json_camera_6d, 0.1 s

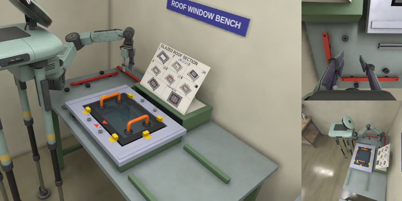R -161 -223 1806, -9 85 53, -77 28 -57, 45. Base. Camera 953, 8 -84 -53
{"arm": {"position": [-0.161, -0.223, 1.806], "rotation": [0.626, 0.457, -0.632, -0.775, 0.276, -0.569], "gripper": 0.045}, "base": [0.000, 0.000, 0.000]}

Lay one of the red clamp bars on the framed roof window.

{"arm": {"position": [-0.168, -0.240, 1.855], "rotation": [0.627, 0.461, -0.628, -0.774, 0.279, -0.568], "gripper": 0.045}, "base": [0.000, 0.000, 0.000]}
